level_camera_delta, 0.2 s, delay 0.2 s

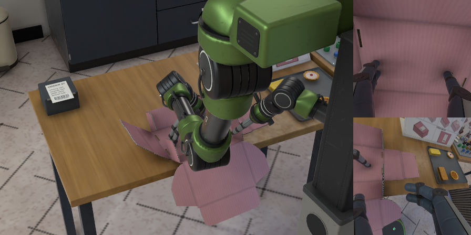R 253 1088 1393, 7 70 71, 86 -41 31, 77, tips 0 -100 130, 12 -6 137, -12 -6 136. L 34 1193 1425, -1 100 0, 90 1 44, 126, tips 0 75 145, 12 -74 147, -12 -73 147. Base. Camera 2009, -1 62 79, 100 1 0

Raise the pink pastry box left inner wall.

R516481536498500500501t500500500i500500500m500501500 L518460473508497497495t500497501i500502501m500504502 B500500500
